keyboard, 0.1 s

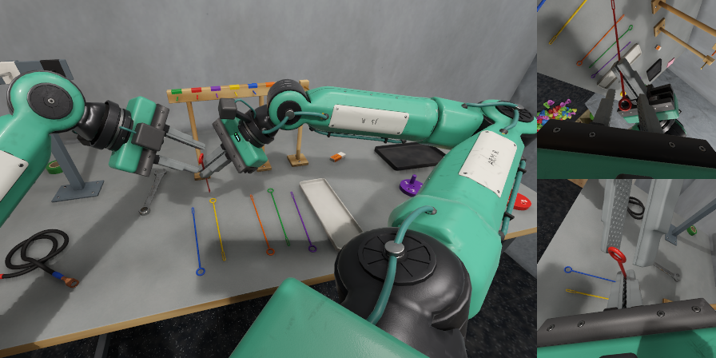R -127 301 427, -77 64 -4, -48 -54 69, 2. L -134 249 397, 67 62 41, 25 -71 67, 33. Camera 497, 0 60 80, 100 0 0

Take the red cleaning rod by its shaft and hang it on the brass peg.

R> x2 L> z5
